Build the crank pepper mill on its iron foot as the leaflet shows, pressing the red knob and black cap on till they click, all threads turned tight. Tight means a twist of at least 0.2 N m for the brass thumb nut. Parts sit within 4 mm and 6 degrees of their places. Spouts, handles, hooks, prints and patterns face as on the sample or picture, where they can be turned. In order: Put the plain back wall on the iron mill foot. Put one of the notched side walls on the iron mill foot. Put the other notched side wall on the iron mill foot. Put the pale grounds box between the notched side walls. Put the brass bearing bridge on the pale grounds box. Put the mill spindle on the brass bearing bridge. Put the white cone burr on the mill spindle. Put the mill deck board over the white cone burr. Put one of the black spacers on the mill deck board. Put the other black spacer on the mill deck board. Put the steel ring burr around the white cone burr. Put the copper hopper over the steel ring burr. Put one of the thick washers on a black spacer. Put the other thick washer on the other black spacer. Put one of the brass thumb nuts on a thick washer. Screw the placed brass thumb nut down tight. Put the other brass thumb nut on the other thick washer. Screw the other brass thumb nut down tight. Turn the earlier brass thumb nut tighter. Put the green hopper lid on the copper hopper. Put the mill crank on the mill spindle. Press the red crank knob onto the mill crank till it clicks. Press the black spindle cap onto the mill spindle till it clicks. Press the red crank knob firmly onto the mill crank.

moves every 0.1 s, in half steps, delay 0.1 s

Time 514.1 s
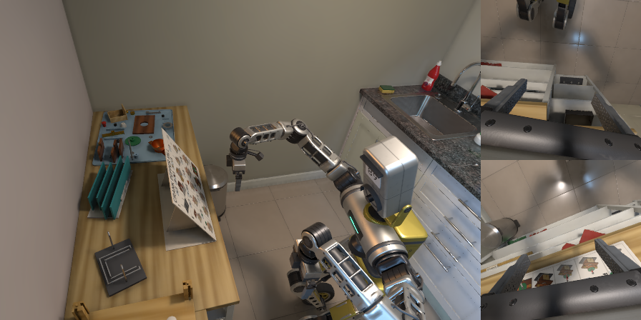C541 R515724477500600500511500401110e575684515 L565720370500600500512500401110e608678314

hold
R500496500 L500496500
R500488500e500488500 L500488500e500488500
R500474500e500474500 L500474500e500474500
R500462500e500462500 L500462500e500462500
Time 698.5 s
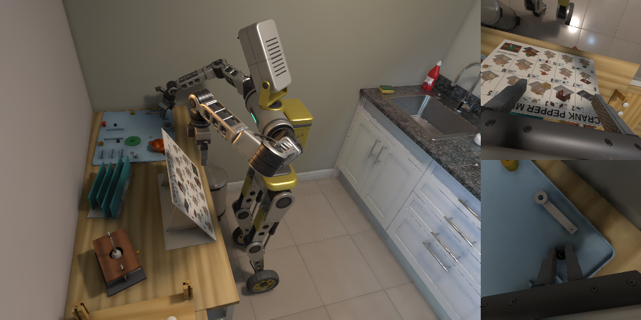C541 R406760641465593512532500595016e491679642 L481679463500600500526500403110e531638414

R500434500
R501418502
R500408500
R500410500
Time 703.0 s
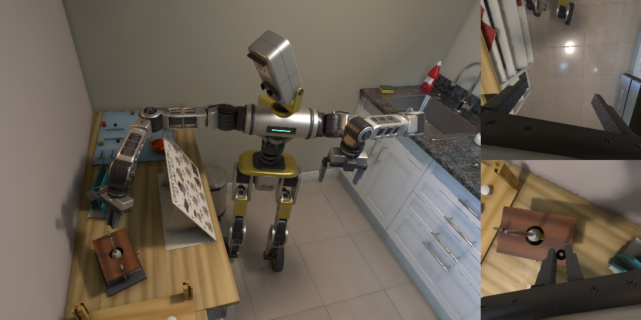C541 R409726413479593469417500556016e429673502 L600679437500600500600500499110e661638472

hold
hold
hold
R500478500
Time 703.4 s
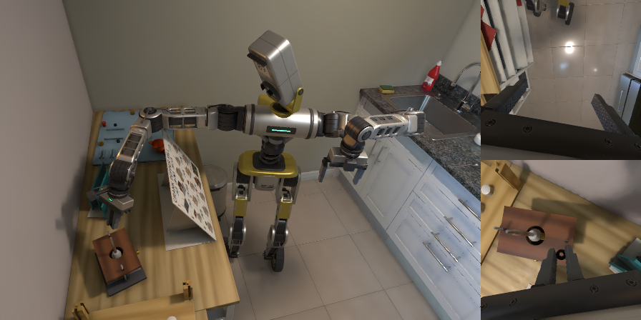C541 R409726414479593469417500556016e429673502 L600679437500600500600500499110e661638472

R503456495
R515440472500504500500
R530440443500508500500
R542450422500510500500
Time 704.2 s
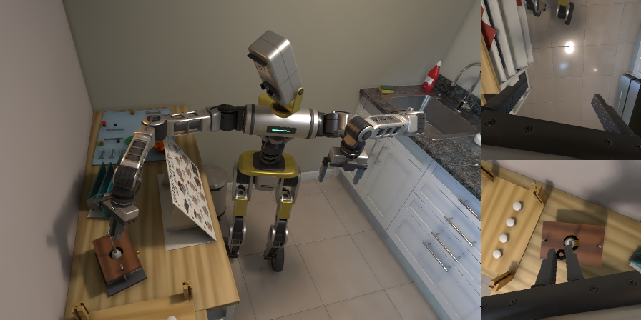C541 R421713392477593471423500563016e436669482 L600679437500600500600500499110e661638472

R531572446499506502500
R516554470500504500500
R505528489
hold
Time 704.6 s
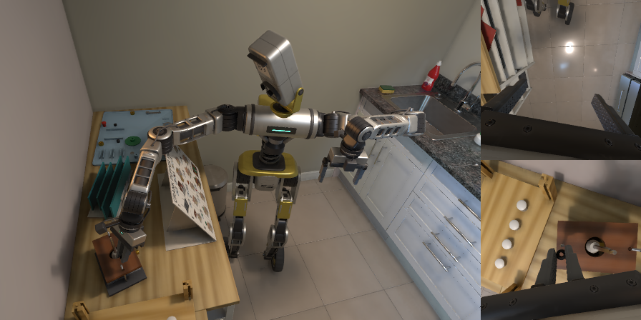C541 R426725383475593473425500567016e444672470 L600679437500600500600500499110e661638473

hold
R500500500
hold
R500502500
R497506498
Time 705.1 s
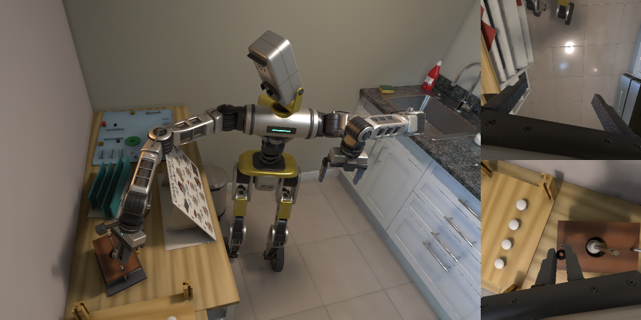C541 R426726383475593472425500567016e444673470 L600679437500600500600500499110e661638473

R493514493
R491518491
R491518491499500502500
R495514494
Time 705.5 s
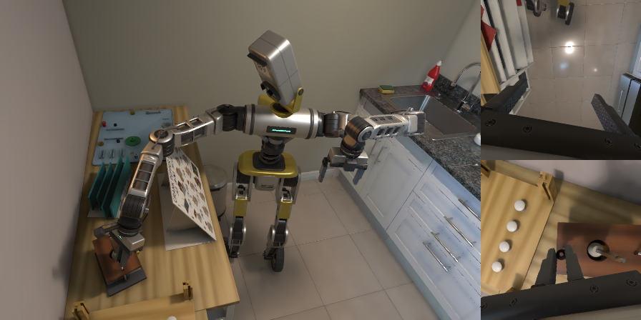C541 R425729381475593473425500567016e445674468 L600679437500600500600500499110e661638473

R498512496
R498512499
R500510500
hold
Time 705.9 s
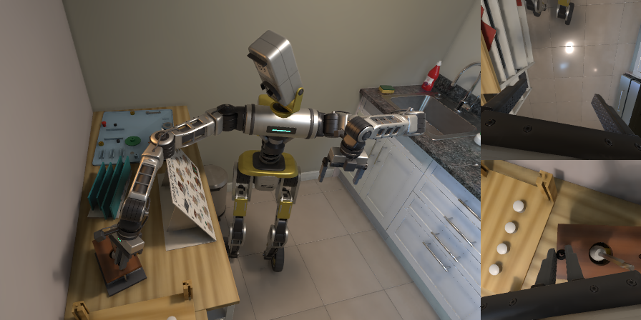C541 R424732380475593472425500566016e446675467 L600679437500600500600500499110e661638473

hold
hold
Re501488498 Le500500500
R500500500e505478496
Re504478498
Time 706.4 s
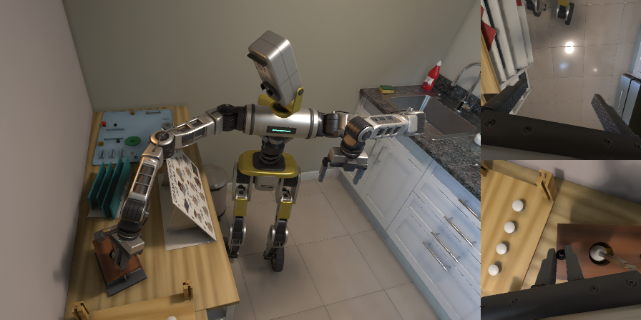C541 R424732381475593472425500566016e446675467 L600679437500600500600500499110e661638473

Re505472496
hold
R500500500e507476493
Re508476496
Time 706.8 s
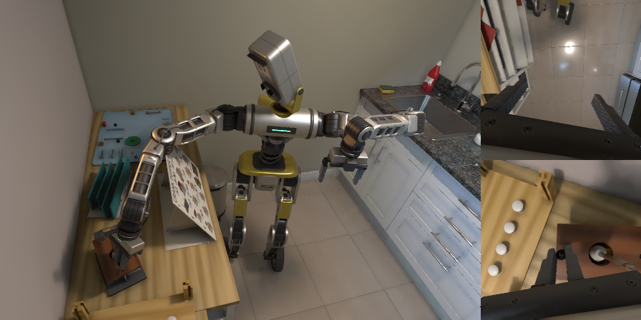C541 R424732381475593472425500567016e447670467 L600679437500600500600500499110e661638472

Re509476494
hold
Re506486495
hold
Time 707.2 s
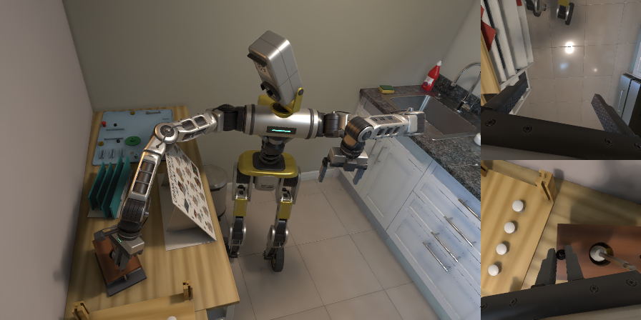C541 R424732380475593472425500566016e448666466 L600679437500600500600500499110e661638473

hold
hold
hold
R499508502
R500514500e497514500
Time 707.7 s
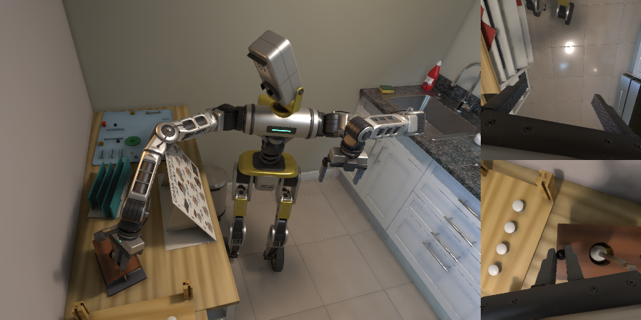C541 R424732380475593472425500566016e449664465 L600679437500600500600500499110e661638472

R500520500e496520502
R500524500
R500522500
R500518500
